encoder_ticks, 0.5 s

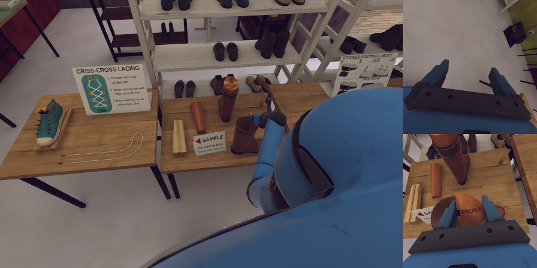R joints 53 13 87 23 -61 145, 488 -619 304, 64 -27 -72, -37 -93 1, 55. L joints 74 -3 120 0 -82 -142, 200 646 361, 15 55 -82, 90 27 35, 94. Torso joints 831. Base. Head -32 54. Camera 92 -38 1047, 50 -31 -81, -52 -85 0
2646,2191,3035,2315,1350,3696,55,2895,2016,3415,2046,1113,428,94,831,0,0,2048,1689,2667

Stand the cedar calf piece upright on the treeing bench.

2644,2189,3036,2310,1353,3695,94,2895,2016,3416,2046,1112,428,94,831,0,0,2048,1689,2667
